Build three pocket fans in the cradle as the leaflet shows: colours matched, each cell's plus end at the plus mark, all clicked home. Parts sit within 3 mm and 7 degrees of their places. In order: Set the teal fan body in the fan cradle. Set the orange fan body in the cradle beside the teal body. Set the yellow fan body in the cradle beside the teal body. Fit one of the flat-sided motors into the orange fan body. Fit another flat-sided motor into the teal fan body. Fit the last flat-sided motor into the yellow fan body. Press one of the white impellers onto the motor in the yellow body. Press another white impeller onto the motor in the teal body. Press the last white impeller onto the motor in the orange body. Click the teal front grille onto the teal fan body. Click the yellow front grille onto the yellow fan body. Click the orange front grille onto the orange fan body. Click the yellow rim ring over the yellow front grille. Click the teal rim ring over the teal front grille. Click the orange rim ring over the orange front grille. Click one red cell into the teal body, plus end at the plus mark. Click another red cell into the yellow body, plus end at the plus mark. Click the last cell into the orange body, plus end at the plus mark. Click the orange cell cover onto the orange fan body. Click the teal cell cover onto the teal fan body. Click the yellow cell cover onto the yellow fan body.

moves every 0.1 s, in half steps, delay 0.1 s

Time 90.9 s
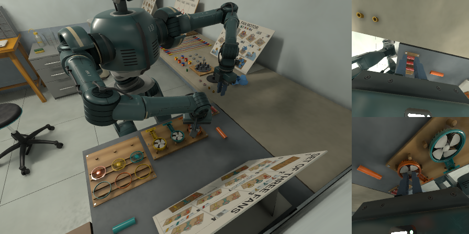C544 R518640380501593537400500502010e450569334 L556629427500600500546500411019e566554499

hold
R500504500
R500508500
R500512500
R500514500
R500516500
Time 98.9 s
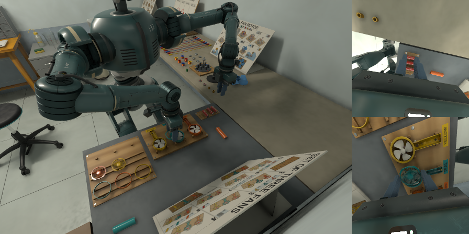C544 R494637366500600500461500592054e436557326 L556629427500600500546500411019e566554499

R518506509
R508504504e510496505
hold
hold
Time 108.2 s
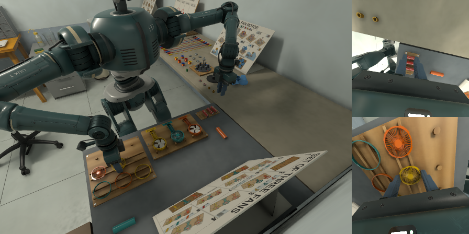C544 R439649338500600500461500592055e371564330 L556629427500600500546500411019e566554499

R500496500
R502476499500500500492
R507456502
R535456518
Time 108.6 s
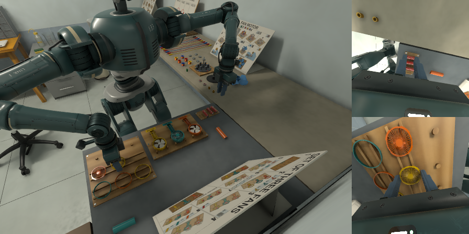C544 R439644338500600500461500592054e369563331 L556629427500600500546500411019e566554499

R568468534
R589478544500498500504e604486457
R594486549e618486463
R596488548e621488472
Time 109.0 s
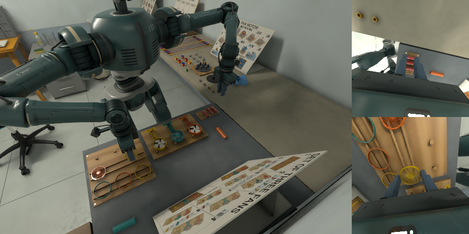C544 R457638347500600499460500592054e390560323 L556629427500600500546500411019e566554499

R594492549502500499500e619494484
R583496542e606498494
R566498535
R546502525
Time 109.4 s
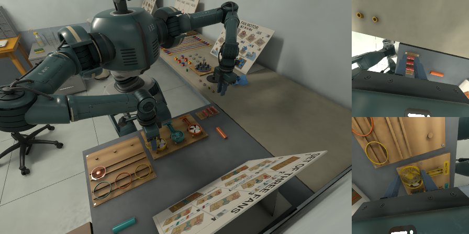C544 R475637356500600500460500592054e413559321 L556629427500600500546500411019e566553499

R528506514
R515506506
R505504503500498500500
R500502500
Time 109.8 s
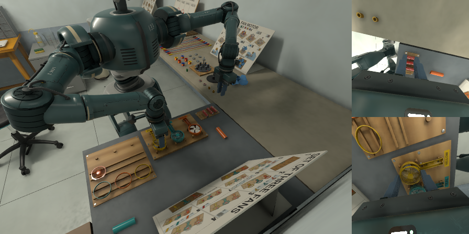C544 R479638358500600500460500592054e418561322 L556629427500600500546500411019e566553499

hold
hold
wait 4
R497506499500502500500
R497510499
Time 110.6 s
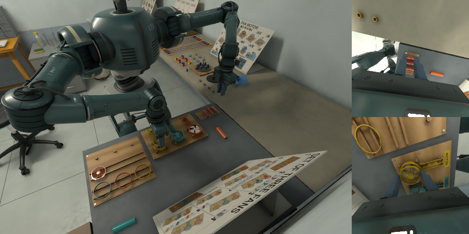C544 R479638358500600500460500592054e418561322 L556629427500600500546500411019e566553499

R497512499500502500500
R500510500
R500508500
R500506500
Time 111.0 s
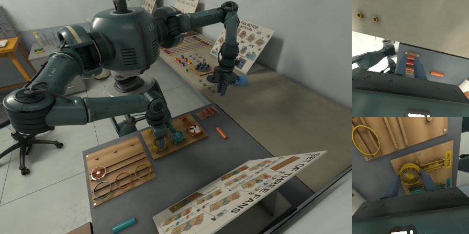C544 R479641358500600500461500592054e418562322 L556629427500600500546500411019e566553499

hold
hold
R500500500500500500510
R500500500500500500506
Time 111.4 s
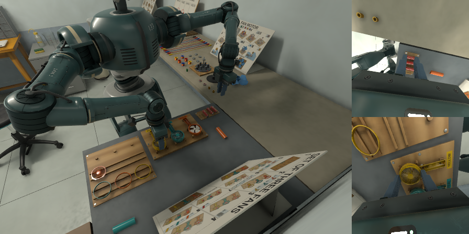C544 R479641358500600500461500592057e418562322 L556629427500600500546500411019e566553499

hold
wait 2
R500494500
R500488500
R500488500
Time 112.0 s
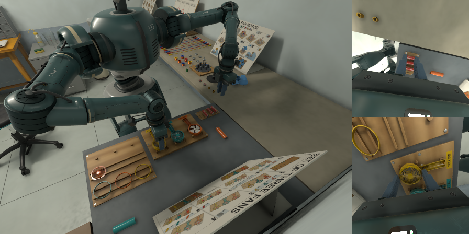C544 R479640358500600500461500592060e418562322 L556629427500600500546500411019e566553499

hold
hold
hold
R500500500500500500484
hold
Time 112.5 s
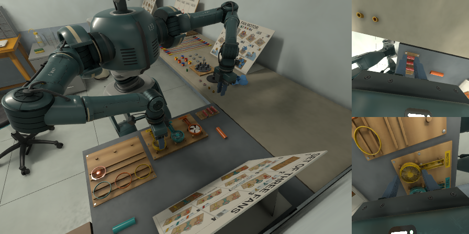C544 R479639358500600500461500592058e418561322 L556629427500600500546500411019e566553499

hold
hold
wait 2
R500502500
R502506499
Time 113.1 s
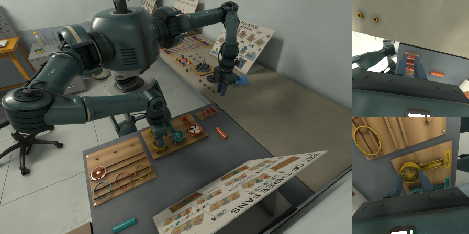C544 R479639358500600500461500592044e418561322 L556629427500600500546500411019e566553499

R502510499
R500514500
R500518500
R500522500
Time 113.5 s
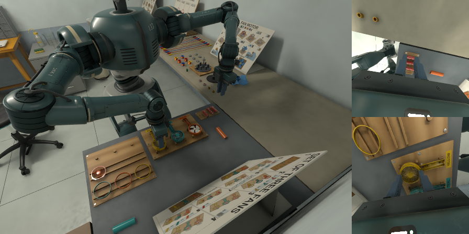C544 R479640358500600499461501592044e418562322 L555629427500600500546500411019e566553499

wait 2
R499514498
R499502498
R500494500
R500488500
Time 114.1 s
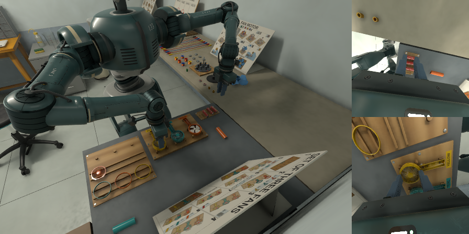C544 R479640358500600500461500592044e418562322 L556629427500600500546500411019e566553499

R500488500
hold
hold
hold
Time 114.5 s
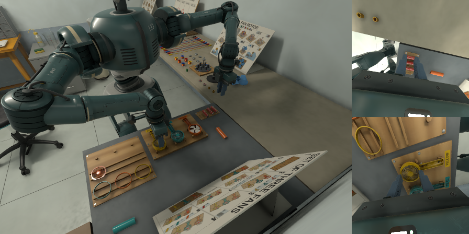C544 R479638358500600500461500592044e418561322 L556629427500600500546500411019e566553499

R477500489500500500519
R452500476
R432500466
R419502459500498500500e403490505
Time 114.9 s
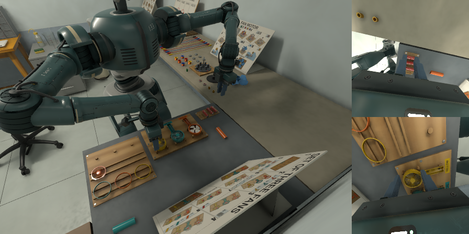C544 R470638353500600500461500592062e406561321 L556629427500600500546500411019e566553499

R410502456
R404500452500498500500
R401502451
R401502451498498501500
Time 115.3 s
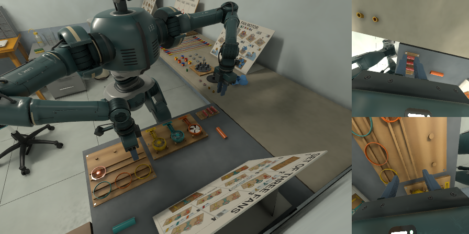C544 R449639343501600500460500592063e379561326 L555629427500600500546500411019e566554499

R401502451
R404504452
R417508458501498502500
R432512466
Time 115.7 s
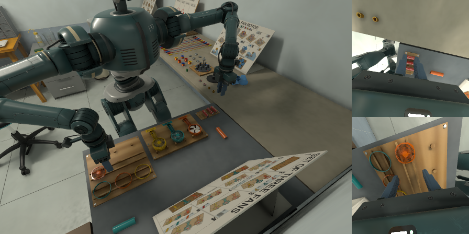C544 R430639334501600500459500591063e360564337 L555629427500600500546500411019e566554499

R454514477
R474514485498500501500
R489512493
R497506497
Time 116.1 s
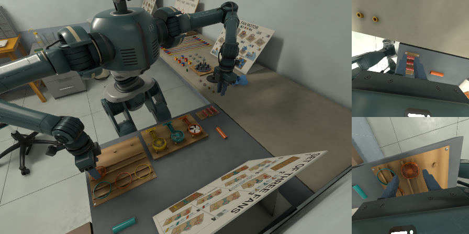C544 R422642329500600500458500591063e352565345 L556629427500600500546500411019e566554499

R500502500
hold
hold
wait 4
R500510500500502500500
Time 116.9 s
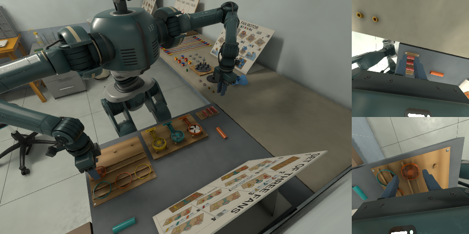C544 R422643329500600500458500591063e352565345 L556629427500600500546500411019e566554499

R500518500
R500522500
R500522500
R501516502
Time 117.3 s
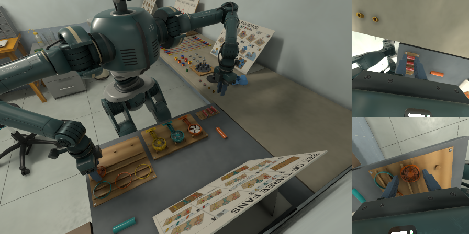C544 R422647329500600500459500591063e353565344 L556629427500600500546500411019e566554499

R500510500
R500506500
R500504500
hold
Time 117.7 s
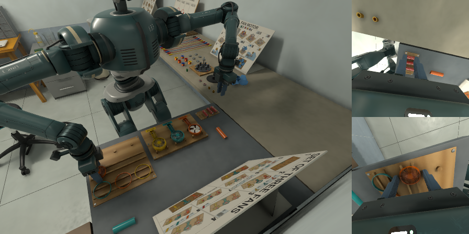C544 R422649329500600500459500591063e354565343 L556629427500600500546500411019e566554499

hold
R500500500500502500486
hold
hold
hold
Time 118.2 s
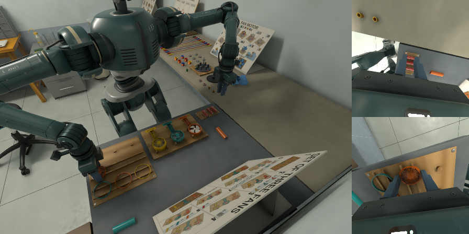C544 R422649329500600500460500592054e354565343 L556629427500600500546500411019e566554499

R500496500
R503478501500500500492
R509458503
R535456516
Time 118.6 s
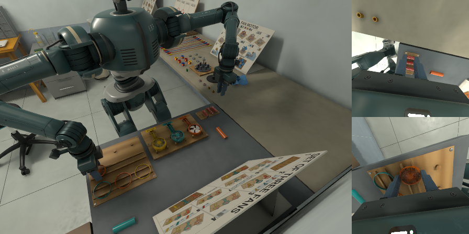C544 R423644330500600500460500591054e353565344 L555629427500600500546500411019e566554499

R561464530
R578476539501498502504e569484441 Le499500498
R587488545502500499500e589478437
R589494546
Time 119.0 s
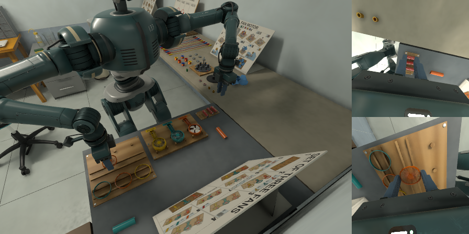C544 R439638338500600500459500591054e367562332 L556629427500600500546500411019e566554499

R589496546502500499500
R589498546
R591498546
R589496546e614492477
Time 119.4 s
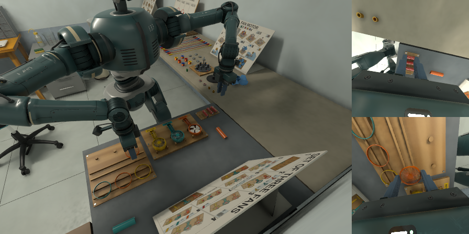C544 R458638347500600500460500591054e392560323 L556629427500600500546500411019e566554499

R589496546e616492487
R590496544e613498496
R589496544e607502505
R589496546e603502512
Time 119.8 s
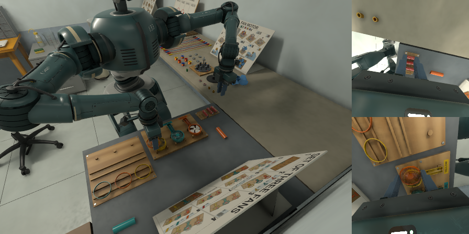C544 R476637356500600500460500591054e411559321 L556629427500600500546500411019e566554499

R589498544
R589496544
R589496544
R590498544
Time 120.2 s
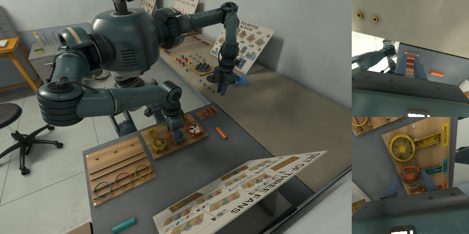C544 R495636366500600500459500591054e433560325 L556629427500600500546500411019e566554499

R589498544
R576500538
R561504530
R540508520
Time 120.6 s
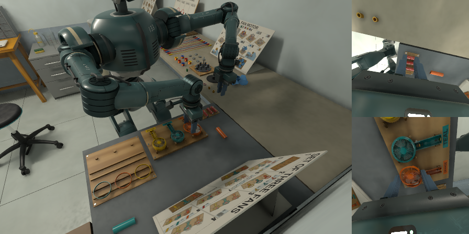C544 R514636376500600500459500591054e454563336 L556629427500600500546500411019e566554499

R525508513
R512506504
R504504501
hold
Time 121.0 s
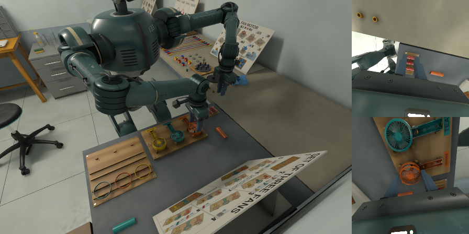C544 R518637378500600500459500591054e457564339 L556629427500600500546500411019e566554499

hold
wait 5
R500506500500502500500
R499512498
R499512498
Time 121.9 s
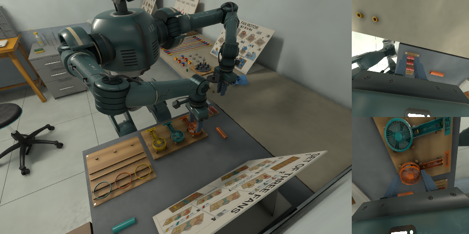C544 R518638378500600500460500592054e457565339 L556629427500600500546500411019e566554499

R500510500
R500510500
hold
R500502500
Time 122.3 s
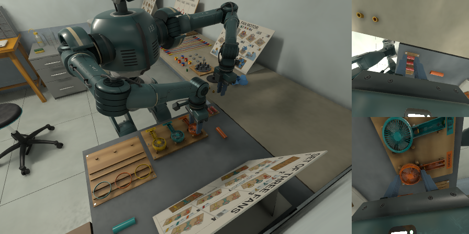C544 R518641377500600500460500592054e457566339 L556629427500600500546500411019e566554499

hold
hold
R500500500500500500510
R500500500500502500506
hold
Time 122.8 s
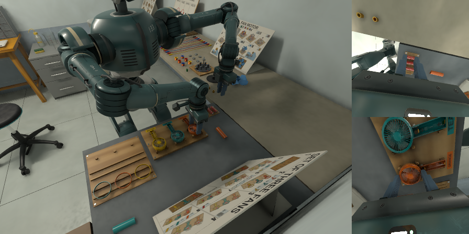C544 R518641377500600500460500592060e457566339 L556629427500600500546500411019e566554499

hold
R500496500
R500490500
R500488500
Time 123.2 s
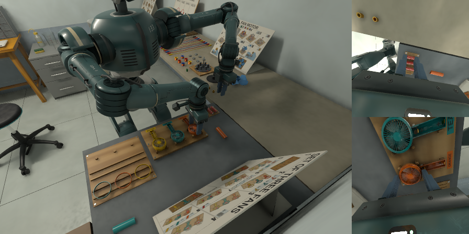C544 R518640377500600500461500592060e457566339 L556629427500600500546500411019e566554499

R500492500
hold
hold
R500500500
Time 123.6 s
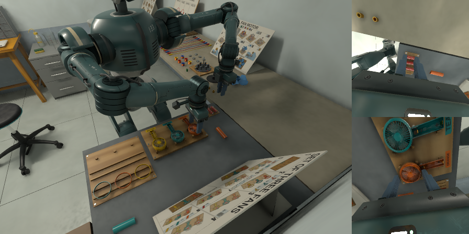C544 R518639377500600500461500592060e457565339 L556629427500600500546500411019e566554499

hold
hold
R500500500500500500484
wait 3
R500502500
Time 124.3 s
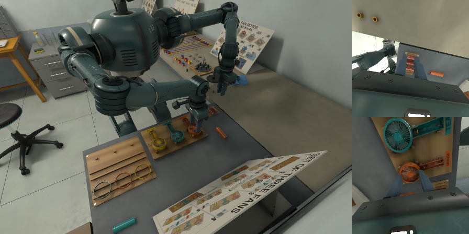C544 R518639377500600500461500592044e457565339 L556629427500600500546500411019e566554499

R502506499
R502512499
R500516500
R500518500
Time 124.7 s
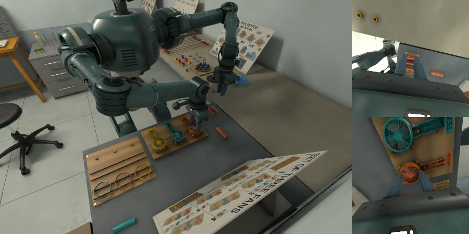C544 R518640377500600500461500592044e457566339 L555629427500600500546500411019e566554499

R500520500e503504503
R498522501
hold
R497514499
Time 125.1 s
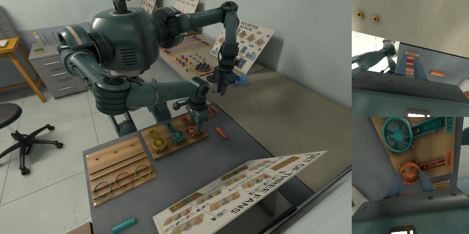C544 R518640377500600500461501592044e458565339 L555629427500600500546500411019e566554499

R497502499
R498494501
R500488500
R500488500
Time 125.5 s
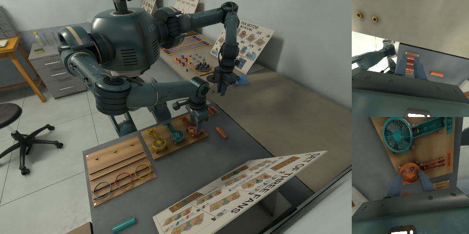C544 R518640377500600500461500592044e457565339 L556629427500600500546500411019e566554499

R500494500
hold
hold
R482500485500498500524
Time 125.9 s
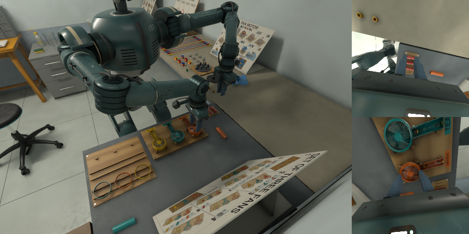C544 R518638377500600500461500592044e457564339 L556629427500600500546500411019e566554499

R463500466
R446500451500498500500
R435502444500496500500
R428502435
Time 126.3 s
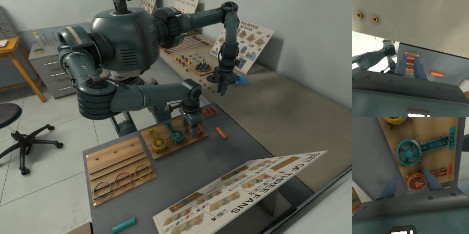C544 R507638368500600500459500591068e445563331 L556629427500600500546500411019e566554499

R425502432501498502500
R422502431501498502500
R422502431500496500500e405488473
R422502431
